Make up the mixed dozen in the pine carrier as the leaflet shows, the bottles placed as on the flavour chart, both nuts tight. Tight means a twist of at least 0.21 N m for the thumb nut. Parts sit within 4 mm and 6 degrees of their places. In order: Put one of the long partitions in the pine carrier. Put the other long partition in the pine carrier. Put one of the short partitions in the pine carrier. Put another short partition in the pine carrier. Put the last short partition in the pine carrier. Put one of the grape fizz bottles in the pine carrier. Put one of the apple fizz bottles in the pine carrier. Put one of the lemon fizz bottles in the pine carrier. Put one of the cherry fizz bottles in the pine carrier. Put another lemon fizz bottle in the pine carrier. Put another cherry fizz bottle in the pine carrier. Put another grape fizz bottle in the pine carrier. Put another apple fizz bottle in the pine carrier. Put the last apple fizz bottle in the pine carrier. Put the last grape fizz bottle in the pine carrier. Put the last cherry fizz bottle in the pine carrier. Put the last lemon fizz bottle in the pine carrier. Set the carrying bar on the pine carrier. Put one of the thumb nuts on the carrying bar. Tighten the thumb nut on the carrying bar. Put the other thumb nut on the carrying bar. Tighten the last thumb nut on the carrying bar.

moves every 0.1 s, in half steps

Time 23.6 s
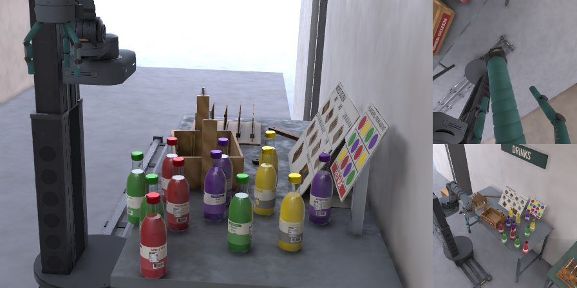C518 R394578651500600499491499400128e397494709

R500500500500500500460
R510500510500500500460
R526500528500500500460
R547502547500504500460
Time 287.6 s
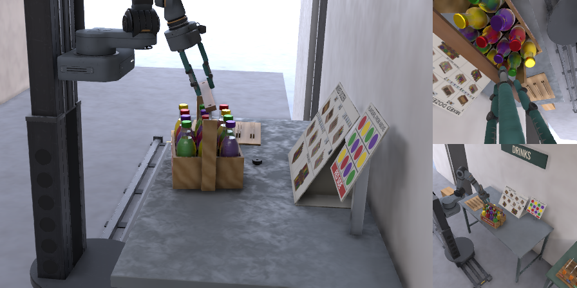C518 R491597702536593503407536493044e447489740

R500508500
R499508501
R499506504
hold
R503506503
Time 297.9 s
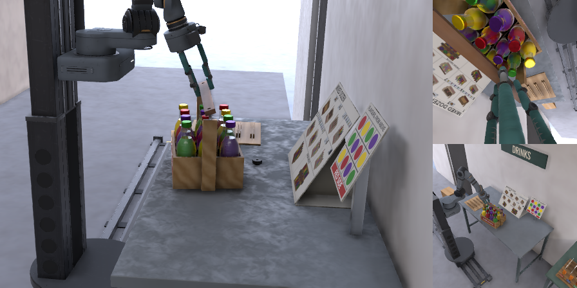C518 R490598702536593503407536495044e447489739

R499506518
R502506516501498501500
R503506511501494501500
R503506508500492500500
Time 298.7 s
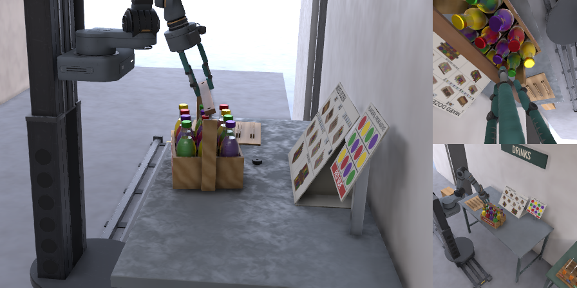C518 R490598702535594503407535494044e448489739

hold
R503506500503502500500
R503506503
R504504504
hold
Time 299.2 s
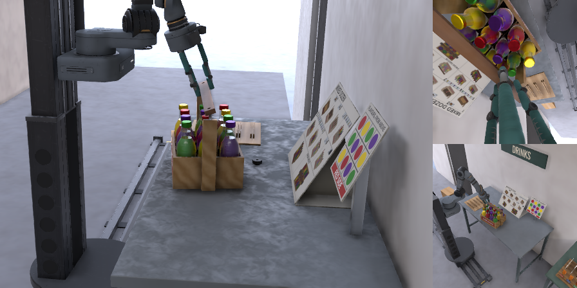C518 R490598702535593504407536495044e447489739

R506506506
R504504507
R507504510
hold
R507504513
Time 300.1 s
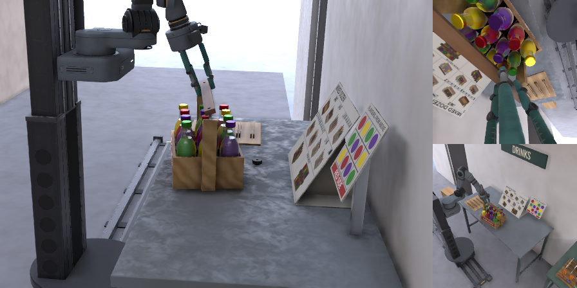C518 R491598702535594503407535496044e448489740

R509504517
R507504513
R506506508501498499500
R504506507
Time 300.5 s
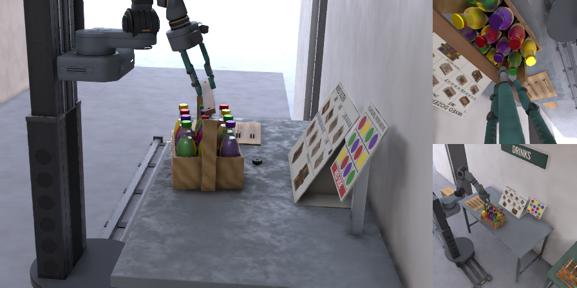C518 R492598702535594503407535497044e448489740

R503506503
R503508500
hold
R501506499
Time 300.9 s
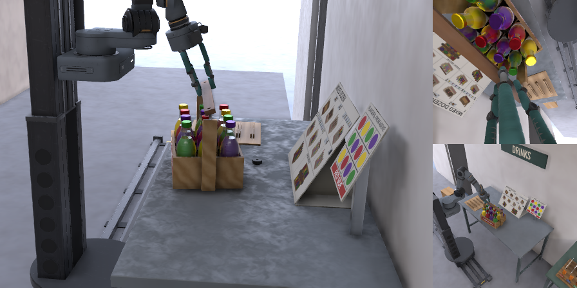C518 R492598702536593503407536497044e448489739

hold
R503506500
R504506498
R504506496
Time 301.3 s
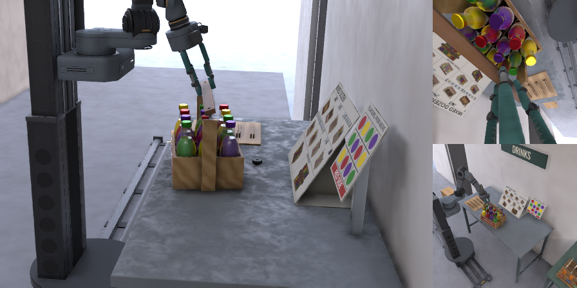C518 R492598702536593503407536497044e448489739

hold
R507504496
R508504491
R507504490
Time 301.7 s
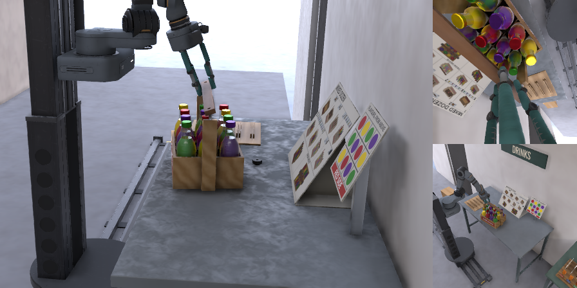C518 R492597702535594504407535497044e448489739

R505504489
R507504487
R504506487
R501506493
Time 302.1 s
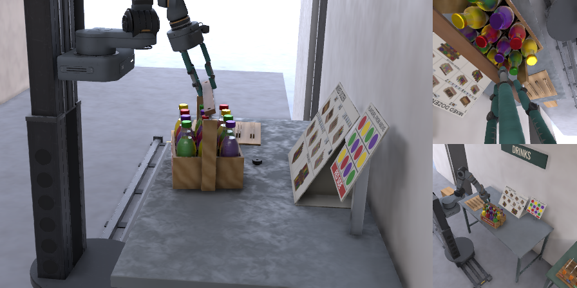C518 R492597702535593504407535498044e448489738

R500506497
hold
hold
R500504497
R500506494
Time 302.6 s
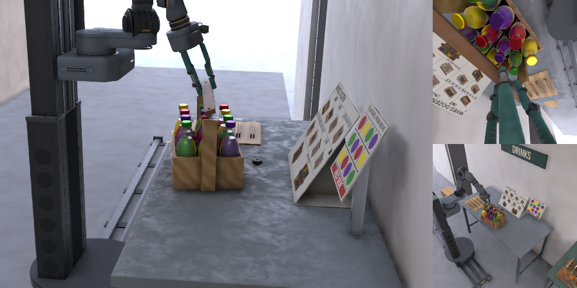C518 R492597702536593504407536498044e448489738

R500506492
R497506489
hold
R497506489499498501500
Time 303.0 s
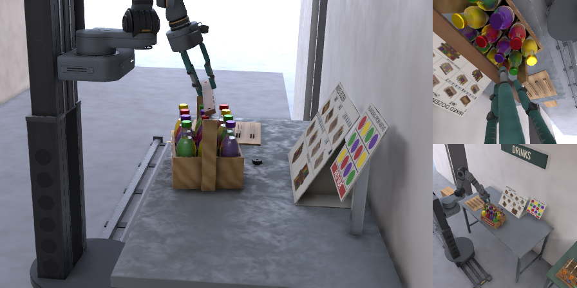C518 R492597702536593504407536497044e448489738

hold
R500506489
R500500497500500500500
R500502494499498504500
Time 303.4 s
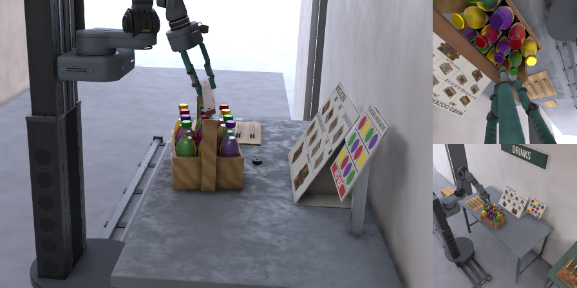C518 R492597702535593505407535497044e448489738

R498506490497498509500
R497504489498496514500
R497504489498496517500
R500502489498498520500
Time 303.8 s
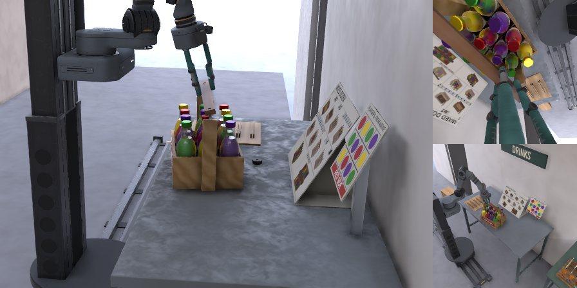C518 R491598702524597504403524495044e450490738

R498500490496496521500
R497498489498496520500
R498496487498496520500
R498498487498496517500
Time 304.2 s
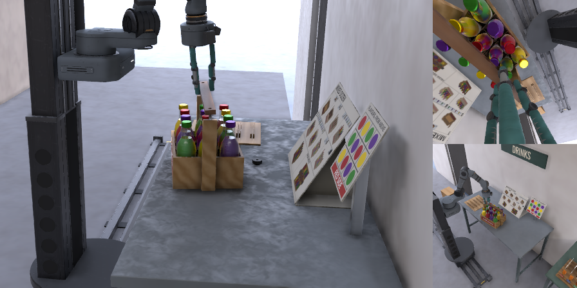C518 R491597701510599504401510493044e455491738

R500500489496498513500
R500500489497498509500
hold
hold
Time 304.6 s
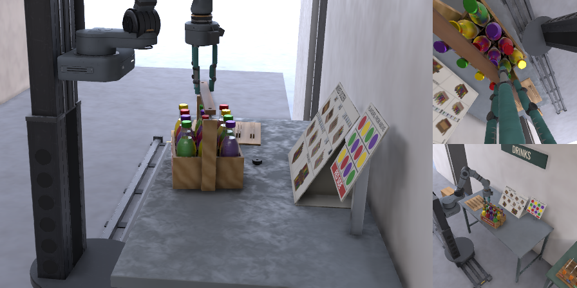C518 R491597701503600504400503491044e458492737

R500500489
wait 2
R503500491499500499500
R504500493499502499500
hold
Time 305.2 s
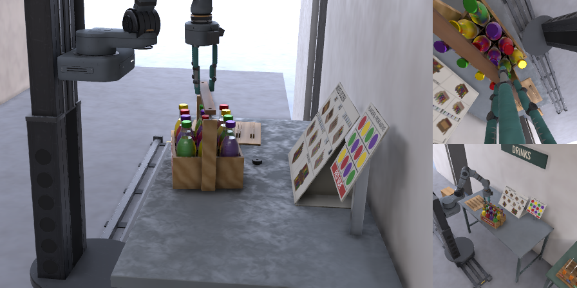C518 R491597701503600504400504492044e458492738

hold
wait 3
R501502493
R501508493496500499500
R500512494
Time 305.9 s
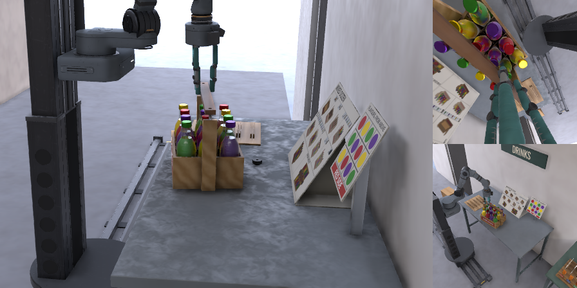C518 R491598702504600502400504492044e458492738

R498512493497500500500
R498512493497500500500
R501512493
R501510493
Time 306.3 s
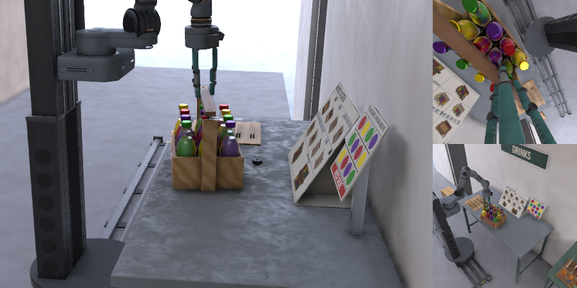C518 R491600702504600501400504492044e459492738

R500512492499500499500
R498512493
R498512493
R500510492
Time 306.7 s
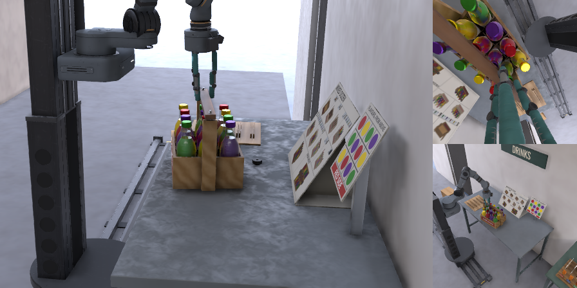C518 R491603702504600501400504492044e459493737

R501506493497500500500
hold
hold
R501500499500500500500
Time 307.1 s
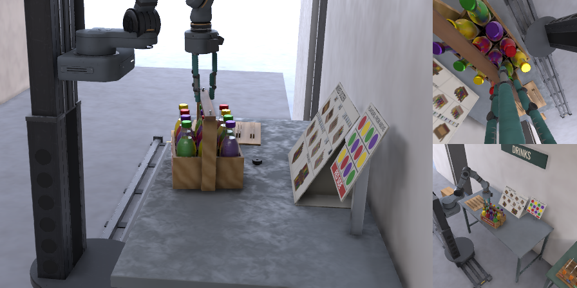C518 R491603702504600500400504492044e459493737

hold
hold
hold
R499500499500500500515
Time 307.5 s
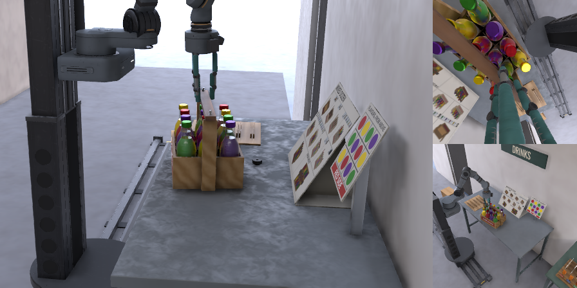C518 R491603702504600500400504492044e460493737

R499500499500500500512
hold
hold
hold
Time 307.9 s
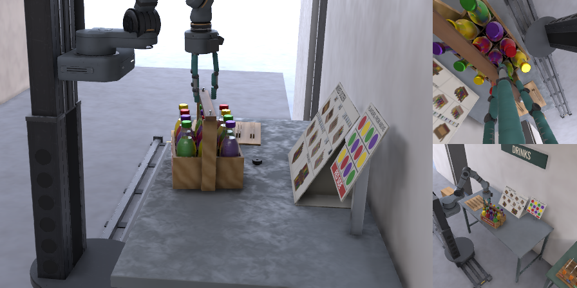C518 R491603701504600500400504492056e459493737

R500482497
R501456496499500499500
R500428497
R499410504
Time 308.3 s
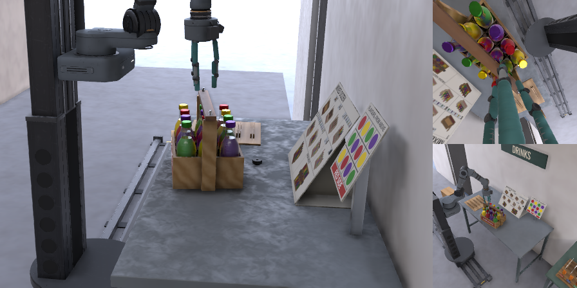C518 R491594701505600500400505492056e456491741

R511424524500484503500
R521452545500464503500
R525478552500452503500
R522494546500448503500
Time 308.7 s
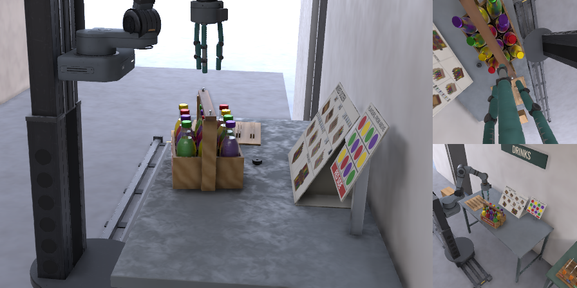C518 R495582710503600500407503465056e453488748

R518502539501446501500
R516504535501446501500
R518506533500448500500
R516508535500448500500
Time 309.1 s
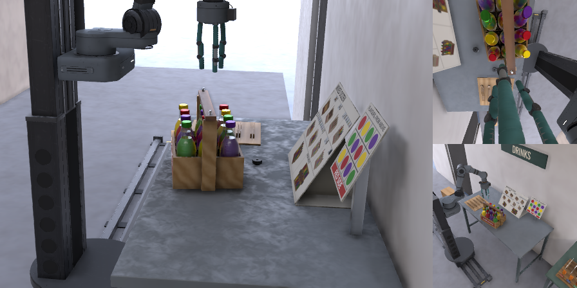C518 R499583718502600500429502430056e454488750

R515510534499448501500
R515510531499448501500
R515514534500448500500
R516516535500448500500
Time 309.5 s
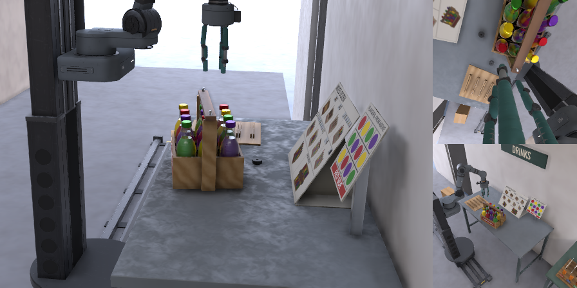C518 R503586725501600500462500407056e456488753

R518520536500448500500
R519526541499448501500
R522546546499456501500
R525568549500464500500
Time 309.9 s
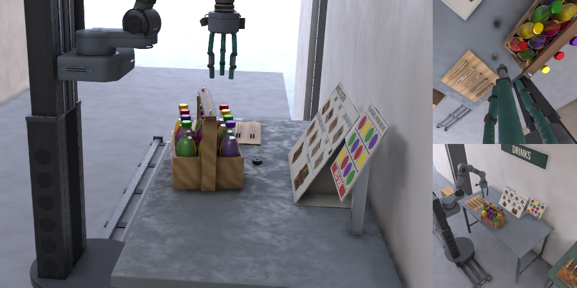C518 R507592733500600499495499400056e460489755

R518594533501478499500
R507614513
R500624500
R500626497
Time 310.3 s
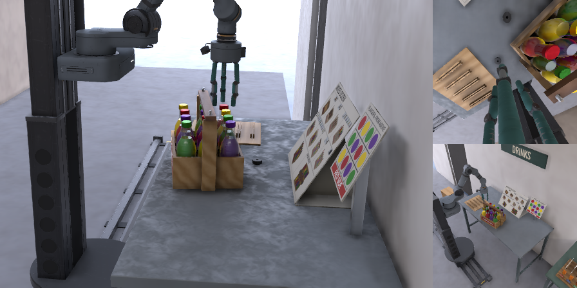C518 R509620738500600500505500400056e475497752

R500620497499502499500
R500608497
R499588499
R499568499
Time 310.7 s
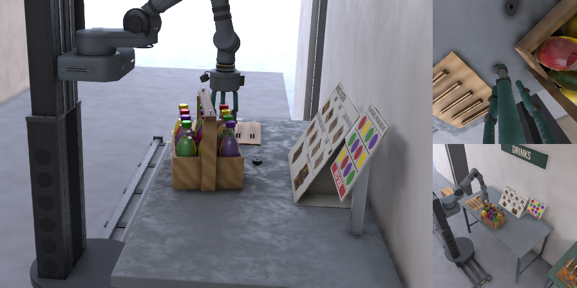C518 R509642738499600500505500400056e490512747

R500542497
R500522497
hold
R500502500
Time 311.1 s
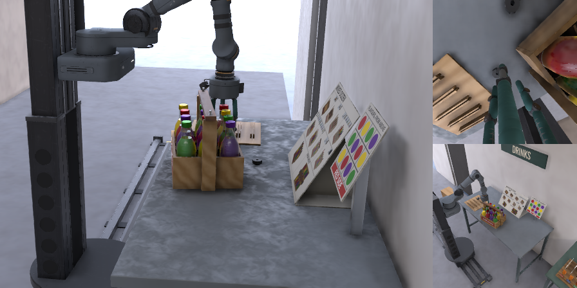C518 R509647737500600499505499400056e493516745

hold
hold
hold
R512498511500500500488
R520496522
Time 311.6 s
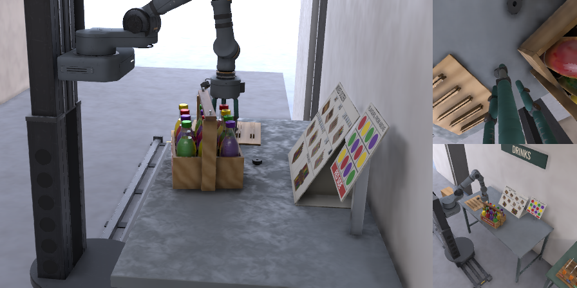C518 R511646739500600500505500400054e494517746

R518498522
R510500512
R503500503
hold
